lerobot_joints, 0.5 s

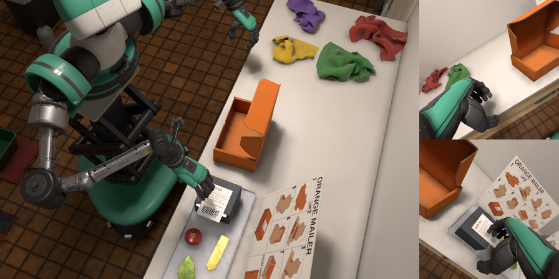R joints 73 62 -59 120 58 -80 42, 507 -207 936, -5 -8 -100, 98 18 -6, 66, tips 15 6 125, 21 87 125, 4 87 126, -12 88 122, -28 90 109. L joints -6 45 43 132 68 -97 19, 376 378 953, -6 -22 -97, -100 -6 7, 41, tips 15 -19 124, 21 -75 125, 4 -75 126, -13 -76 122, -28 -78 109. Torso joints 214. Base. Camera 815 -678 2073, -25 47 -84, 88 48 0
{"right_j1.pos": 72.6, "right_j2.pos": 62.2, "right_j3.pos": -59.0, "right_j4.pos": 120.2, "right_j5.pos": 57.7, "right_j6.pos": -79.9, "right_j7.pos": 42.0, "right_grip.pos": 69, "right_thumb_x.pos": 15.2, "right_thumb_y.pos": 6.0, "right_thumb_z.pos": 124.6, "right_index_x.pos": 20.8, "right_index_y.pos": 87.1, "right_index_z.pos": 125.3, "right_middle_x.pos": 4.3, "right_middle_y.pos": 87.2, "right_middle_z.pos": 125.6, "right_ring_x.pos": -12.3, "right_ring_y.pos": 87.7, "right_ring_z.pos": 121.9, "right_little_x.pos": -28.0, "right_little_y.pos": 89.6, "right_little_z.pos": 109.1, "left_j1.pos": -6.2, "left_j2.pos": 45.4, "left_j3.pos": 43.3, "left_j4.pos": 132.2, "left_j5.pos": 67.8, "left_j6.pos": -96.6, "left_j7.pos": 18.6, "left_grip.pos": 43, "left_thumb_x.pos": 15.1, "left_thumb_y.pos": -18.8, "left_thumb_z.pos": 124.5, "left_index_x.pos": 20.6, "left_index_y.pos": -75.3, "left_index_z.pos": 125.1, "left_middle_x.pos": 3.7, "left_middle_y.pos": -74.9, "left_middle_z.pos": 125.5, "left_ring_x.pos": -12.7, "left_ring_y.pos": -75.8, "left_ring_z.pos": 122.1, "left_little_x.pos": -27.6, "left_little_y.pos": -78.0, "left_little_z.pos": 108.9, "t1.pos": 214.1, "forward.pos": 0.0, "left.pos": 0.0, "turn_left.pos": 0.0}

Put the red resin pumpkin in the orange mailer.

{"right_j1.pos": 73.7, "right_j2.pos": 61.4, "right_j3.pos": -59.6, "right_j4.pos": 100.7, "right_j5.pos": 59.7, "right_j6.pos": -70.9, "right_j7.pos": 28.9, "right_grip.pos": 69, "right_thumb_x.pos": 15.2, "right_thumb_y.pos": 5.8, "right_thumb_z.pos": 124.6, "right_index_x.pos": 20.8, "right_index_y.pos": 87.3, "right_index_z.pos": 125.3, "right_middle_x.pos": 4.3, "right_middle_y.pos": 87.4, "right_middle_z.pos": 125.6, "right_ring_x.pos": -12.3, "right_ring_y.pos": 87.9, "right_ring_z.pos": 121.9, "right_little_x.pos": -27.6, "right_little_y.pos": 88.8, "right_little_z.pos": 109.3, "left_j1.pos": -6.1, "left_j2.pos": 45.4, "left_j3.pos": 43.5, "left_j4.pos": 132.3, "left_j5.pos": 68.0, "left_j6.pos": -96.8, "left_j7.pos": 18.7, "left_grip.pos": 43, "left_thumb_x.pos": 15.0, "left_thumb_y.pos": -18.4, "left_thumb_z.pos": 125.1, "left_index_x.pos": 20.6, "left_index_y.pos": -75.3, "left_index_z.pos": 125.1, "left_middle_x.pos": 3.8, "left_middle_y.pos": -74.7, "left_middle_z.pos": 125.4, "left_ring_x.pos": -12.7, "left_ring_y.pos": -75.9, "left_ring_z.pos": 122.0, "left_little_x.pos": -27.7, "left_little_y.pos": -77.5, "left_little_z.pos": 108.8, "t1.pos": 213.3, "forward.pos": 0.0, "left.pos": 0.0, "turn_left.pos": 0.0}
